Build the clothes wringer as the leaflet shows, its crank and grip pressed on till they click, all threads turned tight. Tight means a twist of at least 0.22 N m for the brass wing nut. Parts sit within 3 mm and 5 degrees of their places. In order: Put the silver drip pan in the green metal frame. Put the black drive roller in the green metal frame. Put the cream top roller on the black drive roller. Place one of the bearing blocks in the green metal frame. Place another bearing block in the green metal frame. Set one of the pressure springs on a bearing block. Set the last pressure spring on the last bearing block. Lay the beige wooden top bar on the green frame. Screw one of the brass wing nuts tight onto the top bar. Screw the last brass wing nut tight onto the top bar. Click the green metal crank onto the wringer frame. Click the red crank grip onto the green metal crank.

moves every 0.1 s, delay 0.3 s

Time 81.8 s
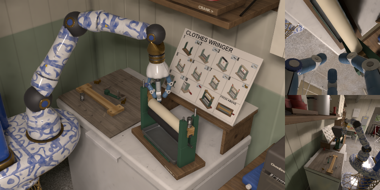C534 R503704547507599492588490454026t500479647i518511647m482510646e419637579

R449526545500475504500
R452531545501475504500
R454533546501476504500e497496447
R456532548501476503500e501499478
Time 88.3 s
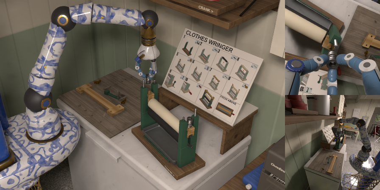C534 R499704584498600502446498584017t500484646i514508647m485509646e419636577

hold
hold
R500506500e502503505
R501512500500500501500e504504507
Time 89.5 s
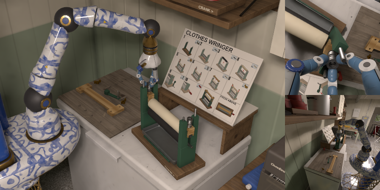C534 R499713584497600501446498584017t500484646i515508646m485509646e421638580

Rt500503499i496498499m503498499
Rt500501500i499499500m501499500
Rt500499500i501500500m499500500
Rt500499500i501501500m499501500
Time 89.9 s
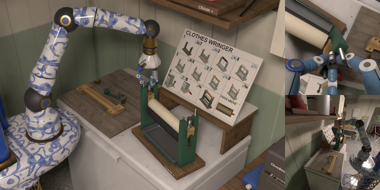C534 R499713584497600501446498584017t500484646i515508646m485509646e421638580

Rt500498500i502501500m498501500
R500500500m498501500
Rt500499499i502502500m497501500
Ri503502500
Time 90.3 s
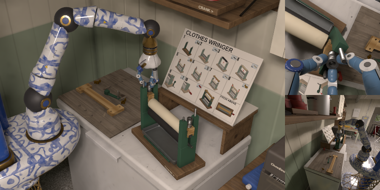C534 R499713584497600501446498584020t500482647i515508646m485509645e421638580

Rm497502501
hold
R500499500
R500497500i502501501m497502501
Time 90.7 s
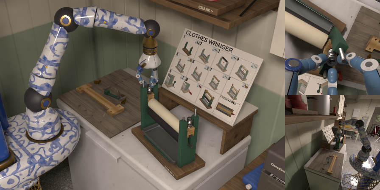C534 R499713584497600501446498584022t500481646i517510646m484510645e421638580

R500494500
R500488500t500499501m499500501
R500484500m501499501
R500489500
R500496500t500499500
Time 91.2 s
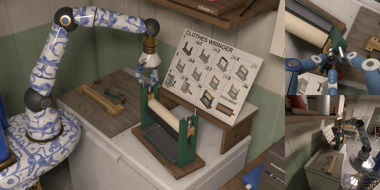C534 R499710584497600501446498584026t500480646i518511647m481511646e421638579

hold
hold
R498489503500502500500t500495500i504503500m495503500
R496479508500504500500t500489500i509505500m490506500
R490481516500508500500t500485500i513508500m486508500
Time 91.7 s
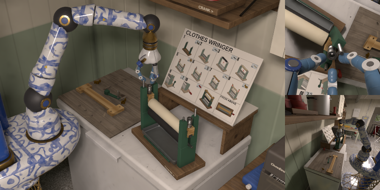C534 R499707584497600501446498584026t500479647i518511647m482510647e420637579

R484491526500513500500t500486500i513507500m487507500
R476504538500519500500i509505500m491505500
R469516546500524500500e476496511
R464528546500526500500e474497512
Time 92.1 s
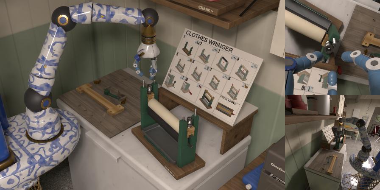C534 R496701589498600501454498589049t500466647i528516647m472516647e416636579

R462535542500525500500
R460540536500523500500
R460543532500522500500
R460544530500522500500
